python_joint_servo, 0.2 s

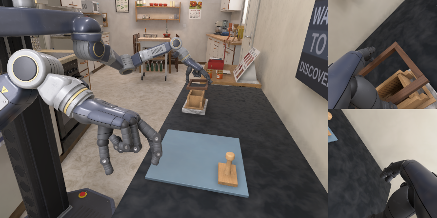R joints 50 57 -55 109 39 -79 2, 561 -219 228, 36 -15 -92, 86 44 27, 76, tips 15 1 125, 23 92 125, 7 92 125, -10 41 65, -21 39 59. L joints 89 69 -58 71 72 -73 -25, 439 617 162, 4 4 -100, -99 -9 -4, 96, tips 14 -4 125, 25 -137 105, 5 -125 121, -9 -33 67, -20 -34 60. Torso joints 489. Camera 751 -496 477, -38 84 -39, 91 42 2
right.servo_j([0.864, 0.992, -0.954, 1.902, 0.680, -1.377, 0.029])
right.gripper.move(0.076)
right.move_thumb(0.015, 0.001, 0.125)
right.move_index(0.023, 0.092, 0.125)
right.move_middle(0.007, 0.092, 0.125)
right.move_ring(-0.010, 0.041, 0.065)
right.move_little(-0.021, 0.039, 0.059)
left.servo_j([1.557, 1.201, -1.013, 1.242, 1.257, -1.283, -0.437])
left.gripper.move(0.096)
left.move_thumb(0.014, -0.004, 0.125)
left.move_index(0.025, -0.137, 0.105)
left.move_middle(0.005, -0.125, 0.121)
left.move_ring(-0.009, -0.033, 0.067)
left.move_little(-0.020, -0.034, 0.060)
torso.move(0.489)

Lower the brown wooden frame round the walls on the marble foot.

right.servo_j([0.866, 0.987, -0.957, 1.902, 0.676, -1.373, 0.027])
left.servo_j([1.585, 1.173, -1.005, 1.168, 1.280, -1.255, -0.565])
left.move_thumb(0.014, -0.013, 0.126)
left.move_index(0.025, -0.138, 0.103)
left.move_middle(0.006, -0.117, 0.124)
left.move_ring(-0.009, -0.032, 0.067)
left.move_little(-0.019, -0.034, 0.060)
torso.move(0.491)
